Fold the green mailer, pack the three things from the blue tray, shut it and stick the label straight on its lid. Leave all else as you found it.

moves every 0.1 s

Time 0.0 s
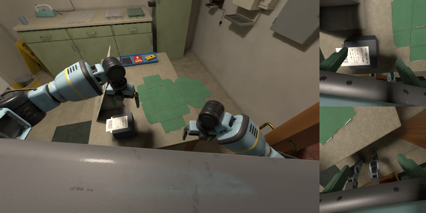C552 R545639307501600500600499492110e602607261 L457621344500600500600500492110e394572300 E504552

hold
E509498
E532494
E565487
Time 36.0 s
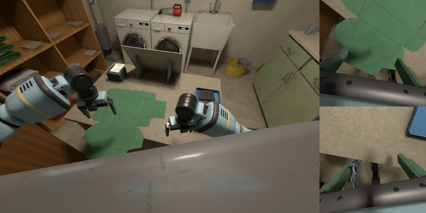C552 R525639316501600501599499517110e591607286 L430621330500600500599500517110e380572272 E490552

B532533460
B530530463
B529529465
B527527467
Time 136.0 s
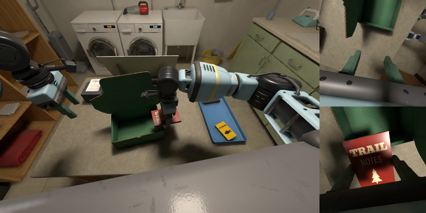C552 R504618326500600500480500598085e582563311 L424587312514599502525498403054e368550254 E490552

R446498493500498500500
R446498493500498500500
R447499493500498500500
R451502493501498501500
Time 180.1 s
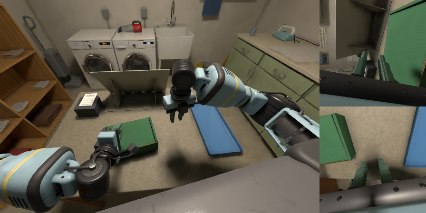C546 R518603327500600500595500532026e589571310 L459603317499538593501593462026e384569262 E486546

B486484517
B484482520
B482479523
B480476526
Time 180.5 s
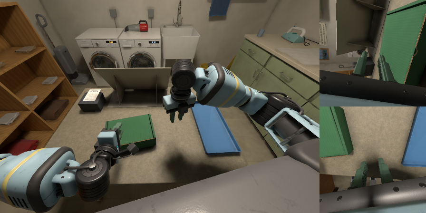C546 R518603327500600500595500532026e589571310 L460603317499538593501593462026e384569262 E486546

B478474528
B476472531
B475470533
B474468535
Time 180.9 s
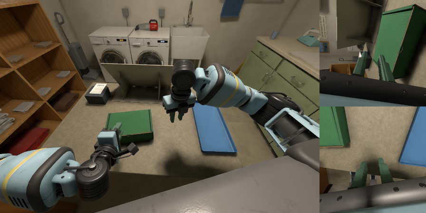C546 R518603327500600500595500532026e590571310 L459603317499538593501593462026e385569260 E486546

B472466536
B470465538
B469463540
B468462541
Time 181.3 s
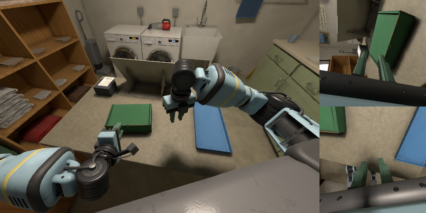C546 R518602327500600500595500532026e589571310 L459603317499538593501593462026e384569262 E486546

B468461542
B468460542
B467459544
B466459544
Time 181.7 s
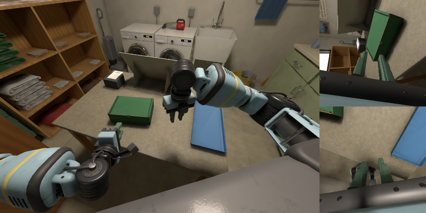C546 R518603327500600500595500532026e589571310 L460603317499538593501593462026e384569262 E486546

B466459544
B466459544
B466459544
B466459544
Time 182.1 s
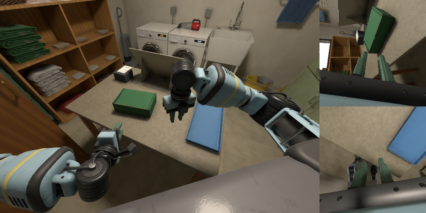C546 R518603327500600500595500532026e589571310 L459603317499538593501593462026e384569262 E486546

B467460543
B468462542
B469463541
B470464539
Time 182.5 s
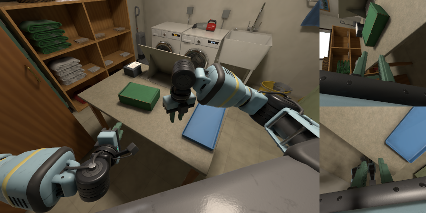C546 R518603327500600500595500532026e589571310 L459603317499538593501593462026e384569262 E486546

B471465537
B472466536
B473468535
B475470533
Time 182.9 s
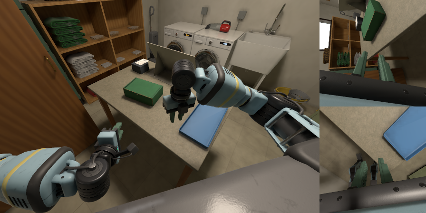C546 R518603327500600500595500532026e589571310 L459603317499538593501593462026e384569262 E486546

B476472530
B478475527
B480477525
B483480522
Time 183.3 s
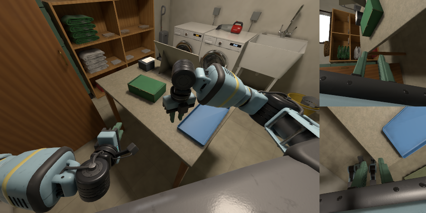C546 R518602327500600500595500532026e589571310 L459603317499538593501593462026e384569262 E486546

B485482520
B487485517
B489487514
B491490511
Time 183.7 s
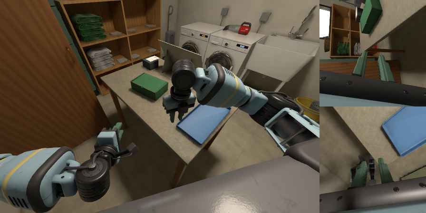C546 R518603327500600500595500532026e589571310 L459603317499538593501593462026e384569262 E486546

B493493508
B496496504
hold
B500499501
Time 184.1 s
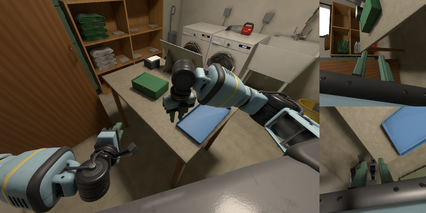C546 R518602327500600500595500532026e589571310 L459603317499538593501593462026e384569262 E486546

hold
B499497502
B499495503
B498494503
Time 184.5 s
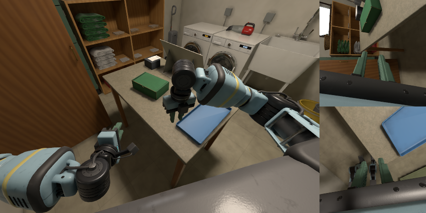C546 R518603327500600500595500532026e590571310 L460603317499538593501593462026e384569262 E486546

B498494504
B498493505
B498491505
B497490506
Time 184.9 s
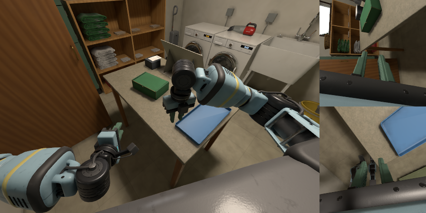C546 R518602327500600500595500532026e589571310 L460603317499538593501593462026e384569262 E486546

B497489507
B497488507
B496487508
B496486509
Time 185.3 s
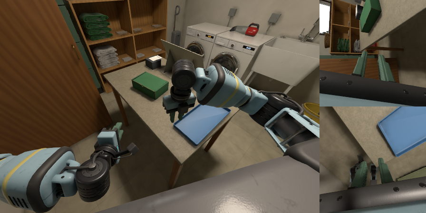C546 R518603327500600500595500532026e589571310 L459603317499538593501593462026e384569262 E486546

B496484510
B496483510
B495482511
B495482511
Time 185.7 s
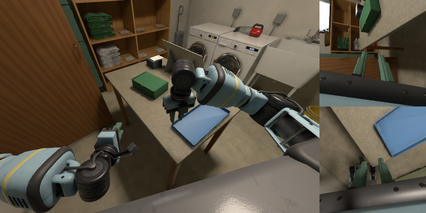C546 R518603327500600500595500532026e589571310 L459603317499538593501593462026e384569262 E486546

B495481512
B495479513
B494478513
B494477513
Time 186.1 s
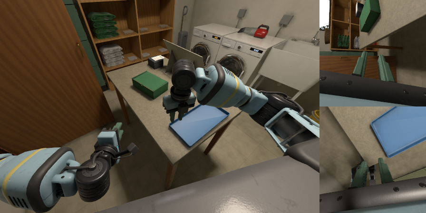C546 R518603327500600500595500532026e590571310 L460603317499538593501593462026e385569262 E486546

B494476514
B493476516
B493475516
B493474516
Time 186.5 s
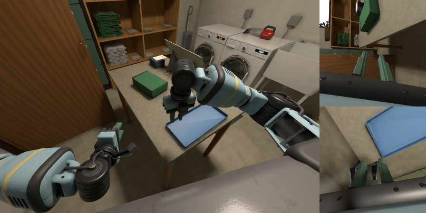C546 R518603327500600500595500532026e589571310 L459603317499538593501593462026e384569262 E486546

B493473516
B493472517
B493470518
B492470519
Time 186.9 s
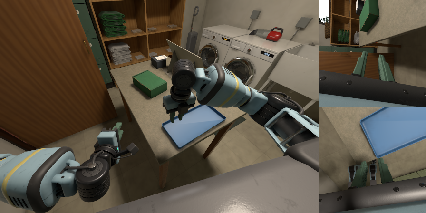C546 R518603327500600500595500532026e589571310 L459603317499538593501593462026e384569262 E486546

B492469519
B492469519
B492468520
B491467520
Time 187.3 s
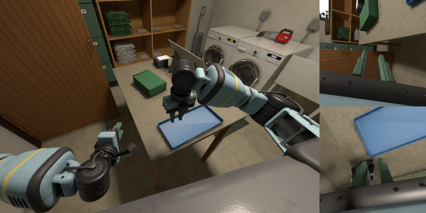C546 R518603327500600500595500532026e589571310 L459603317499538593501593462026e384569262 E486546

B491466521
B491466521
B491465521
B491464521
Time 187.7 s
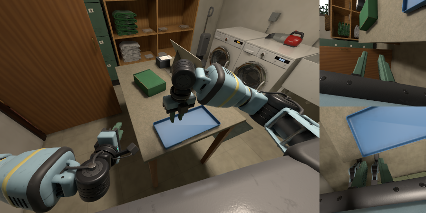C546 R518603327500600500595500532026e590571311 L459603317499538593501593462026e385569261 E486546

B491464522
B491463523
B490463523
B490462523
